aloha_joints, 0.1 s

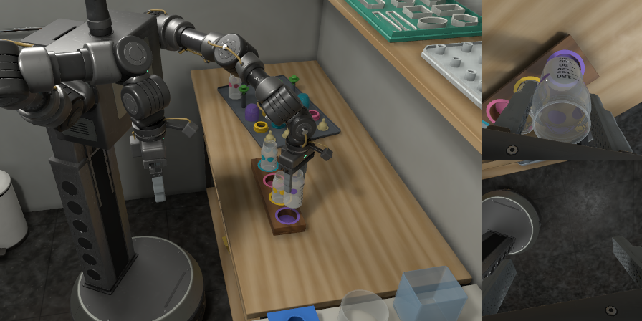R joints 155 48 -135 126 -74 36 -55, 390 -363 1180, 1 1 -100, 53 -85 0, 110. L joints 98 -21 -133 34 -68 42 -51, 633 -18 965, 0 1 -100, -35 -93 -1, 56. Torso joints 761. Base. Camera 832 -1075 1855, -26 75 -61, 94 33 1
[1.714, -0.372, -2.321, 0.586, -1.189, 0.728, -0.884, 0.51, 2.707, 0.834, -2.359, 2.201, -1.287, 0.637, -0.967, 1.00, 0.761, 0.000, 0.000, 0.000]

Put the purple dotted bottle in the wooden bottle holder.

[1.707, -0.375, -2.342, 0.569, -1.179, 0.750, -0.888, 0.47, 2.695, 0.824, -2.357, 2.192, -1.283, 0.636, -0.965, 1.00, 0.761, -0.004, 0.000, -0.016]
